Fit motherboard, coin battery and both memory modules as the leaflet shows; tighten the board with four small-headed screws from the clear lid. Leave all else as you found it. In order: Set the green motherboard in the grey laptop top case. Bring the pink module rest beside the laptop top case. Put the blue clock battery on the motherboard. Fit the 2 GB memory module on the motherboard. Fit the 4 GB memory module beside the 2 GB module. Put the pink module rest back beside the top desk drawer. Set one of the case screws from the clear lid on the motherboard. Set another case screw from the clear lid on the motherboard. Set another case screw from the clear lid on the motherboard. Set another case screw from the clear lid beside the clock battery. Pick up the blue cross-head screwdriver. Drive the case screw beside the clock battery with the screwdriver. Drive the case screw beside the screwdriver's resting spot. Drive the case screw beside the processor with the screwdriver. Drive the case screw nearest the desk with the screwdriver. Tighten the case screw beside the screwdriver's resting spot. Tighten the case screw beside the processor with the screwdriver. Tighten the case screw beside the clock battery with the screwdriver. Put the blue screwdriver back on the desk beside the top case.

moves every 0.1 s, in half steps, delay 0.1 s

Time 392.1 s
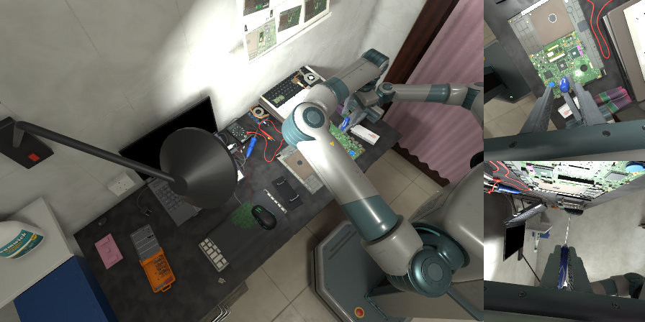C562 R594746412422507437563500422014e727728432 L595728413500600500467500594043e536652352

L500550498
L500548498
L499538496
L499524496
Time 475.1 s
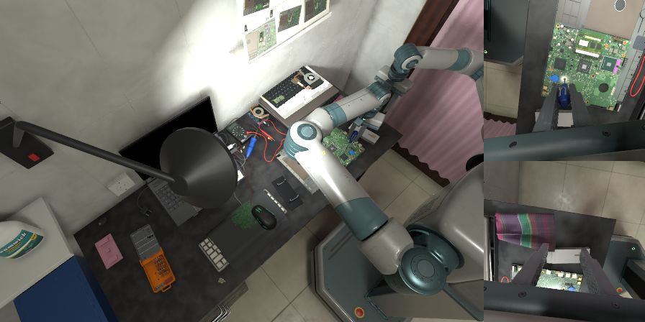C562 R640750443500600500563500423061e723701444 L607758408499600499414500551019e539681359

L500494498
L500490498500496498500
L500484498500490500500
L500482502502472500500e504482501
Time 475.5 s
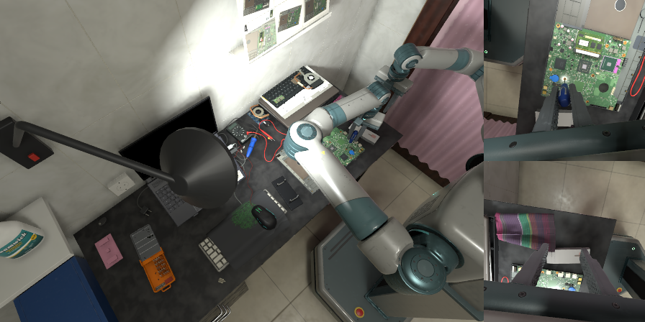C562 R640750444500600500563500423061e723701444 L607757408500600499414500551019e539681359

L501482504502452500500e507482503
L499484508500430500500
L498486511500416500500
L498488513500408500500
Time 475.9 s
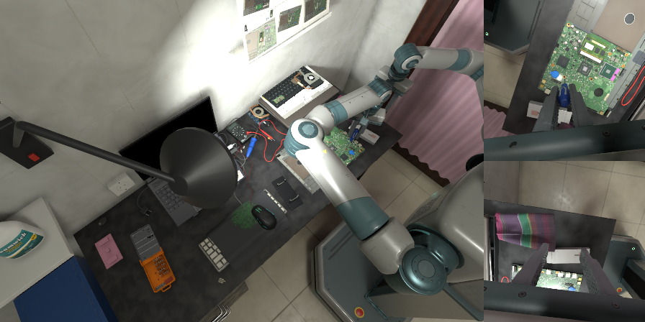C562 R640750443500600500563500423061e723701444 L607754409500600500404500527019e539678359

L498488513500406500500
L498488513500404500500e509488505
L500490512500404502500
L500490512500404502500
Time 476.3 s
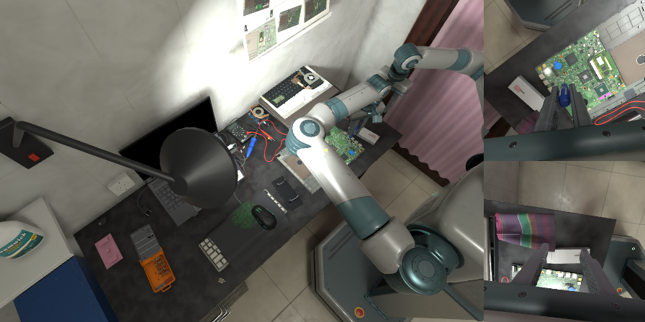C562 R640750443500600500563500423061e723701444 L607753412501600499405500469019e540677359

L500490510500406502500
L498488511502406500500e507490503
L498488513502404500500e509484503
L498490513502404500500
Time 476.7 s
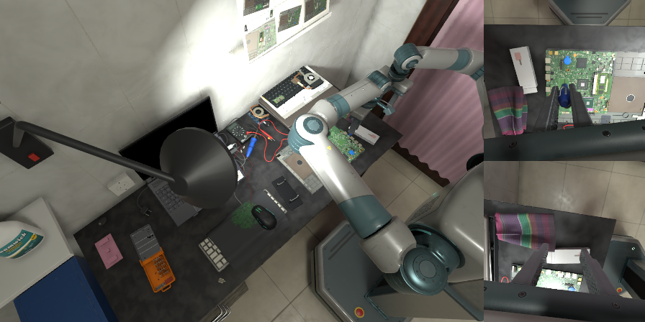C562 R640750443500600500563500423061e723701444 L607751414500600499439500421019e542675360

L498490513500404500500
L498490513500404500500
L498488513500404500500e513486506
L498488511500406500500e513480504
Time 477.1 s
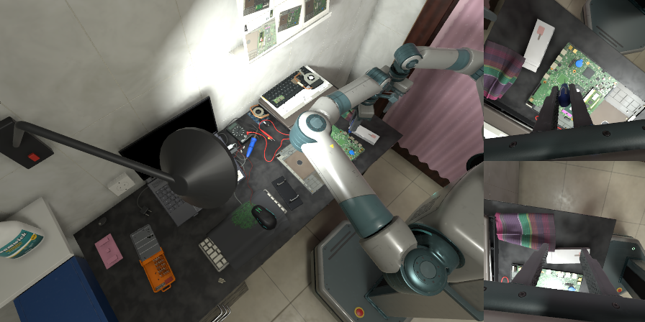C562 R640750443500600500563500423061e723701444 L606750417501600500495500400019e543672360

L498488511500406500500
L498492511500404500500
L500494512500404500500
L500498512500404502500
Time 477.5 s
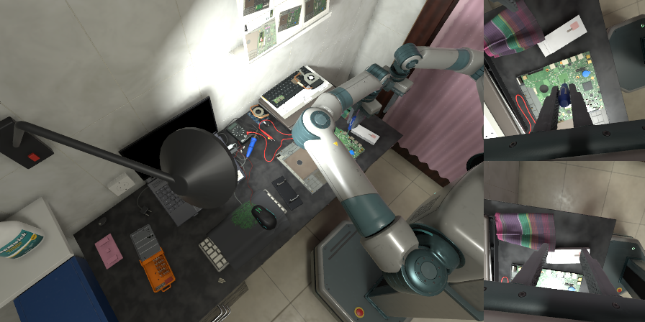C562 R640750443500600500563500423061e723701444 L606748420501600500552500414019e545669361

L500500512500404502500e517490507
L498500513502404502500e515488506
L496500513502404500500e515492507
L498502513502406500500e515494506
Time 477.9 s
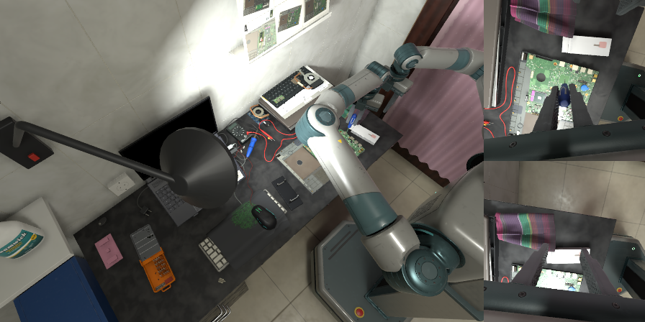C562 R640750444500600500563500423061e723700444 L606748422500600500591500459019e548667362

L498502513500406500500e517492505
L498500513500404500500e517490505
L500500510500404500500
L498500511502404500500
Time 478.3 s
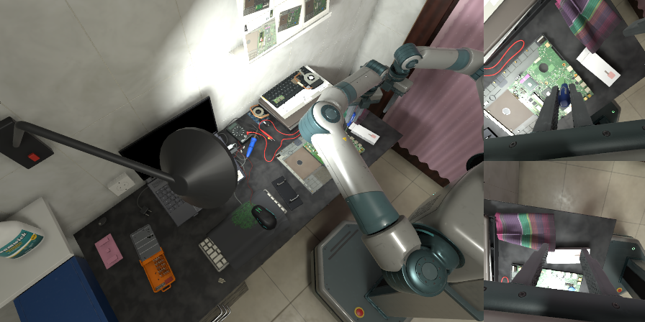C562 R640750444500600500563500423061e723701444 L606749425500600500598500517019e550665362

L498500513502406500500
L498500513502406500500e519490507
L500500512500404500500
L500500512500404500500
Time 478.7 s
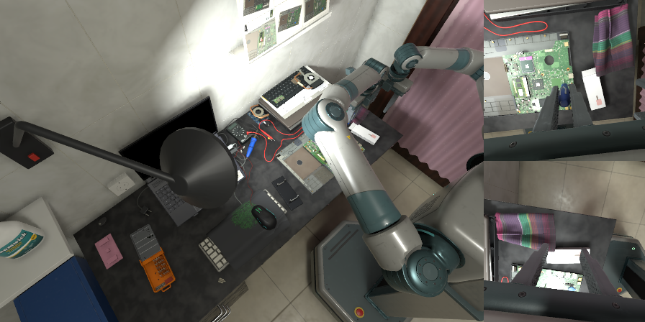C562 R640750443500600500563500423061e723701444 L605749428500600500572500570019e553663363

L500502510500404500500
L498502511500406500500e521492506
L498500511502412500500
L497498509502426502500
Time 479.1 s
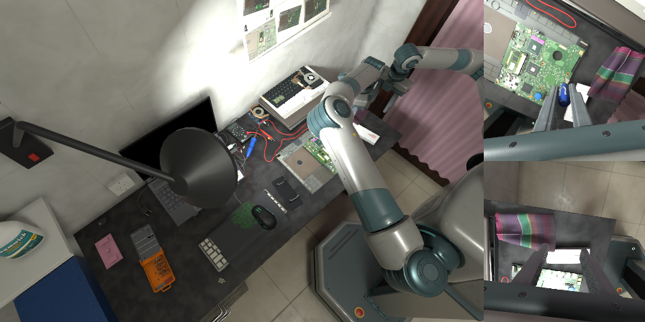C562 R640750443500600500563500423061e723700444 L605750430500600499520501598019e556661364

L499498504502446500500
L498498502500468500500
L500498500
hold
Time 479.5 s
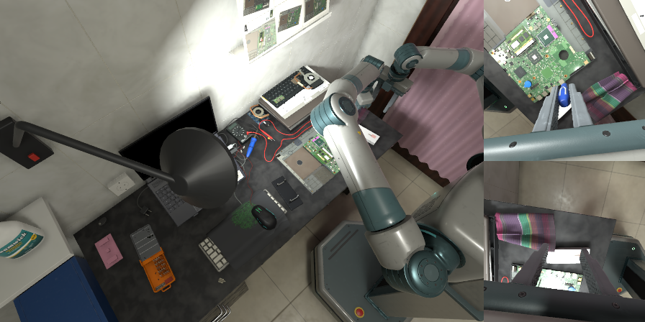C562 R640750443500600500563500423061e723700444 L605750432500600500482500598019e558659364

hold
hold
hold
L497504496
L495514495
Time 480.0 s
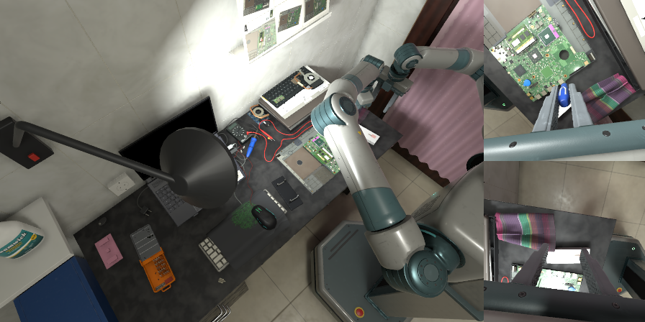C562 R640750443500600500563500423061e723700444 L605750432500600500481500598019e558660365

L493524493
L493528493502500500500
L495526495
L495520497
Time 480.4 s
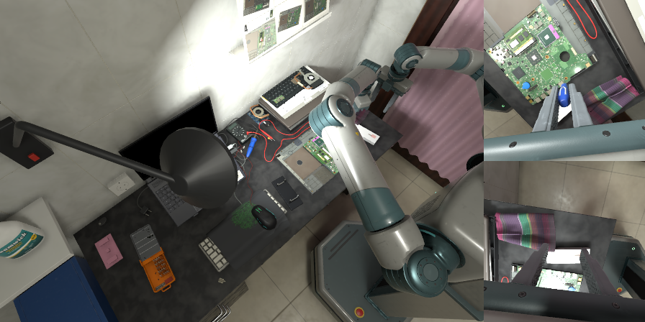C562 R640750443500600500563500423061e723700444 L604755432500600500481500598019e557662365

L497514496
L500510498
L500508498
hold
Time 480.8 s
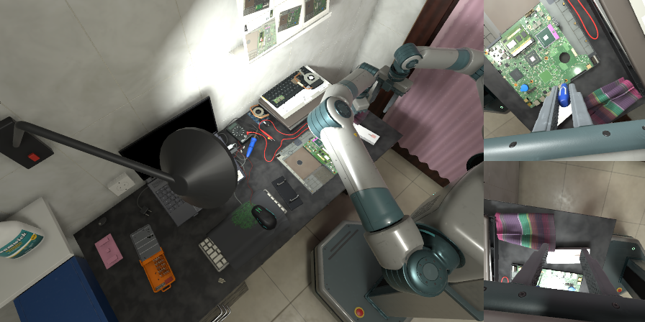C562 R640750443500600500563500423061e723700444 L604758432500600500481500598019e556664365

hold
L501498496
hold
hold
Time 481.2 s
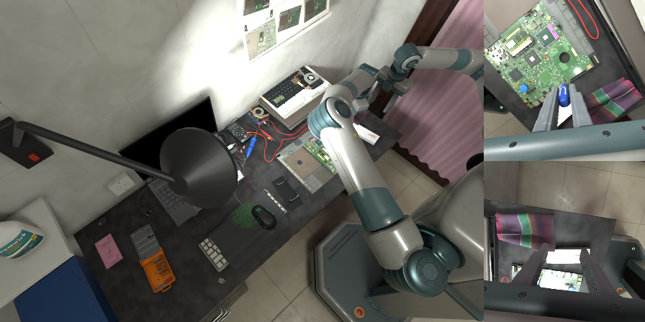C562 R640750443500600500563500423061e723700444 L604758431500600500481500598019e557664365

L500498498
hold
L500500498
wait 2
L500492498
L499484496
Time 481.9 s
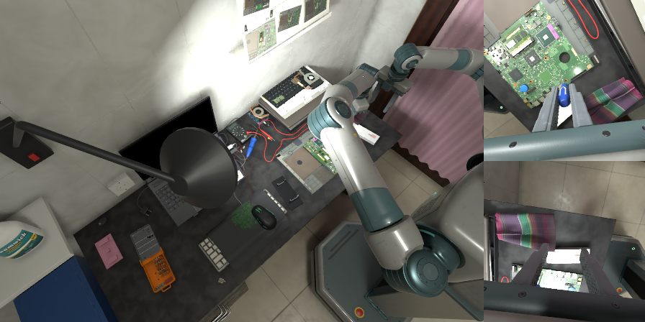C562 R640750443500600500563500423061e723700444 L604758431500600500481500598019e557664365

L499484496e504490499
L499488496
L504496499
L507498503
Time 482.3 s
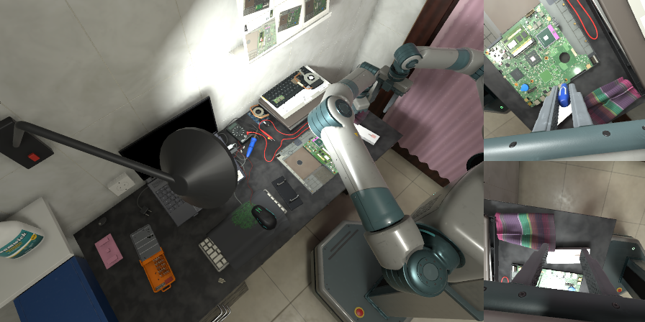C562 R640750443500600500563500423061e723700444 L604756431500600500481500598019e557662365

L507500503
L504502501
hold
hold
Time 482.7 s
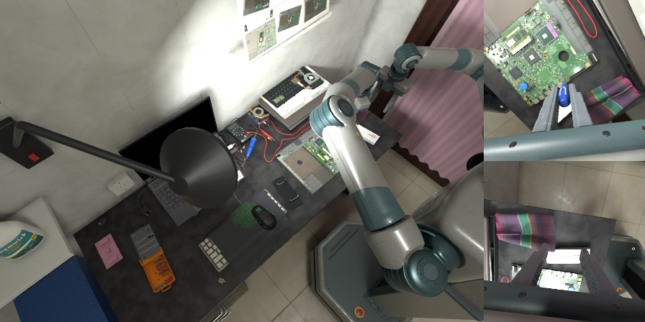C562 R640750444500600500563500423061e723700444 L605757432500600500481500598019e558663365

hold
L499500496
L499502496
hold
hold
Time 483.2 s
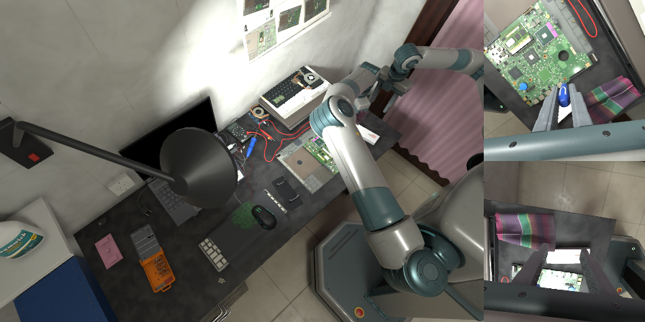C562 R640750443500600500563500423061e723700444 L605757432500600500481500598019e558663365

L500502498
L500502498500502500500
L500504498500514500500
L500504498500530500500
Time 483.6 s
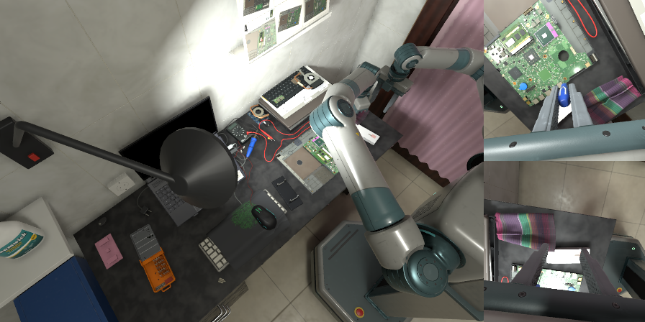C562 R640750443500600500563500423061e723700444 L605757432500600500481500598019e558664365

L500504498500540500500
L500504498500544500500
L498502498500544500500
L500502498500544500500
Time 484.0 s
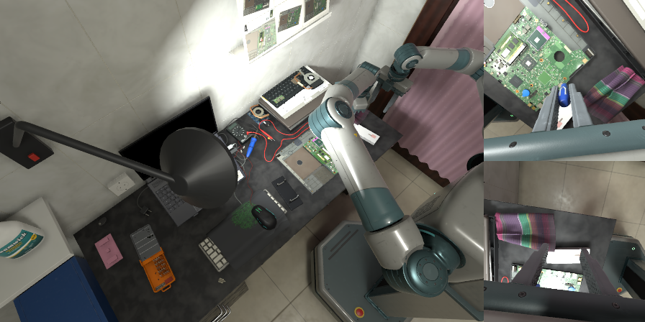C562 R640750443500600500563500423061e723700444 L605757432500600500502500600019e557665366

L500502498500544500500e500514502
L500502498500544500500
L500502498500544500500
L500502498500544500500
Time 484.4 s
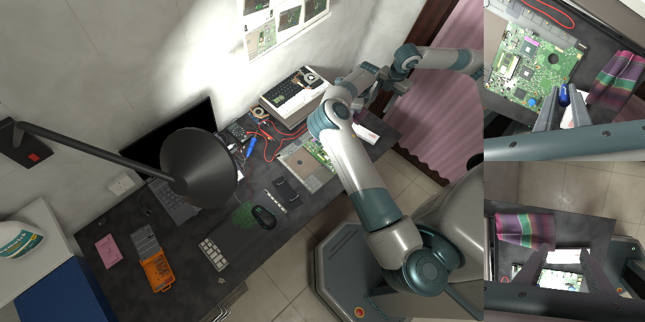C562 R640750443500600500563500423061e723701444 L605757433500600500529500596019e557667366

L500502498500544500500e502508502
L500502498500544500500
L500502498500544500500
L500502498500544500500
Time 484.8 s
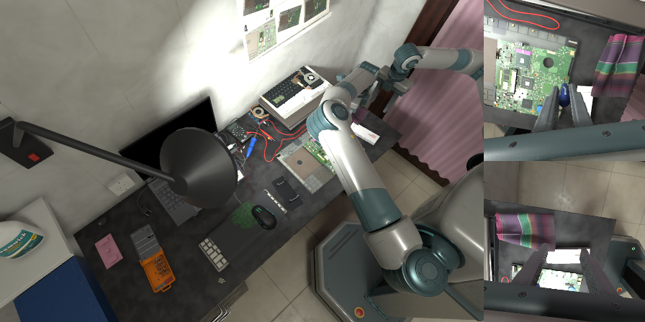C562 R640750443500600500563500423061e723700444 L605757433500600500553500585019e556668366

L500502498500544500500
L500502498500544500500
L500502498500544500500
L500502498500546500500
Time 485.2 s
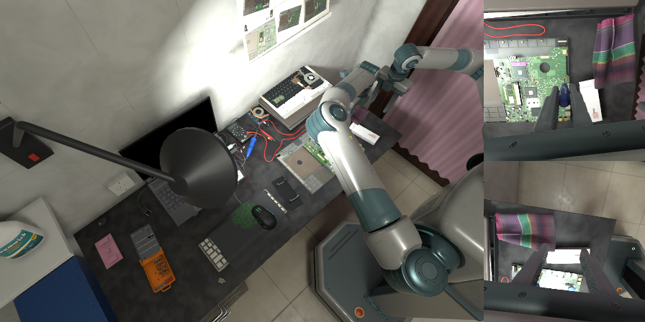C562 R640750443500600500563500423061e723700444 L605757433500600500574500567019e556670366

L500504498500562500500e500512500
L500504498500580500500
L500504498500594500500
L500502498500598500500
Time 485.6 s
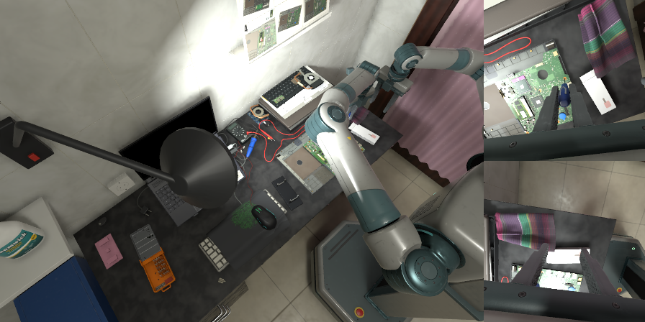C562 R640750443500600500563500423061e723701444 L605757433500600500593500536019e556671366

L500502498500598500500e500516502
L500502498500600500500
L502502498500600500500
L502502498500600500500
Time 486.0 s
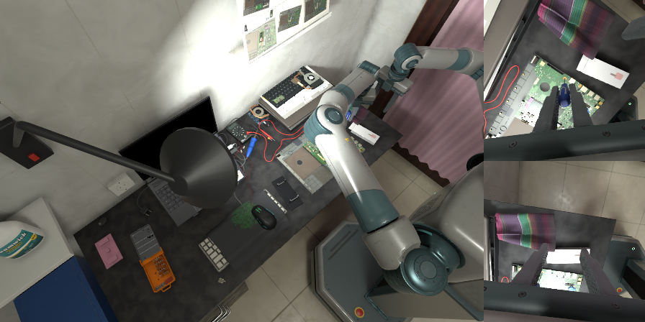C562 R640750443500600500563500423061e723700444 L605757433500600500597500476019e555674366

L502502498500598500500e502516502
L502502498500598500500
L501502496500600500500
L501502496500600500500e502512502
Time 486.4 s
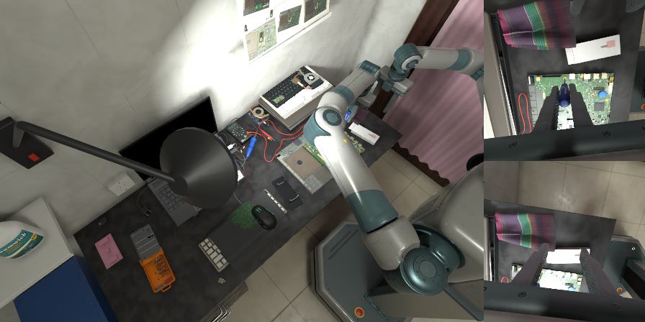C562 R640750443500600500563500423061e723701444 L606757433500600499565499424019e555676366

L499502496502600500500
L499502496502600498500
L499502496500600500500e500514500
L499502496500598500500
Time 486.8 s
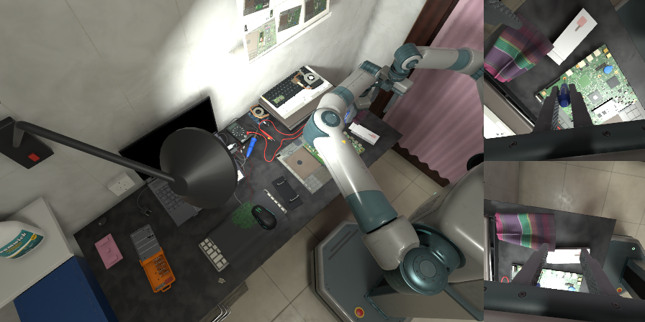C562 R640750443500600500563500423061e723700444 L606757433500600500509500400019e554678366

L501502496500598500500
L499502496502600500500e498510500
L499502494502600500500
L499502496500600498500
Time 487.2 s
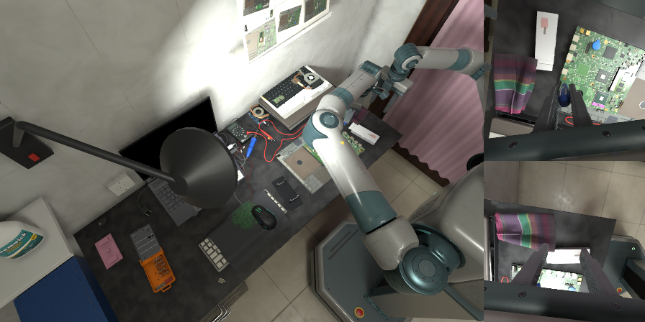C562 R640750443500600500563500423061e723700444 L606757433499600499450499414019e554679366

L497502496500600498500e500508500
L497502496500600500500
L499502496502600500500
L499502496502598500500
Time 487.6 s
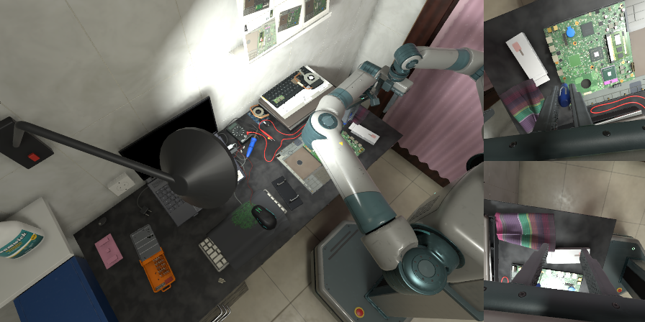C562 R640750443500600500563500423061e723701444 L606757432500600499409499459019e554680366

L497502496500598500500
L497502496500594498500e500508502
L497502496500566498500
hold
